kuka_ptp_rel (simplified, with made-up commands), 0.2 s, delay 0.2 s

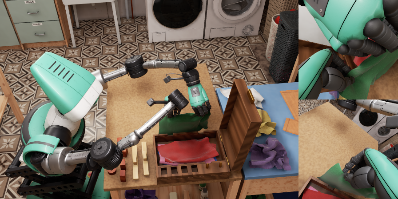R joints 135 7 -81 47 131 -93 -52, 589 58 159, -5 -1 -100, -24 97 0, 0, tips 14 46 123, 22 56 125, 3 47 124, -12 47 122, -28 49 110. L joints 130 26 -75 57 104 -78 -47, 720 93 156, 30 8 -95, -24 97 0, 0, tips 14 -37 125, 19 -50 125, 4 -49 126, -12 -47 122, -27 -49 109. Torso joints 57. Base. Camera 716 -871 1171, -16 70 -70, 98 18 -4

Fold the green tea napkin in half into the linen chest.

; hold
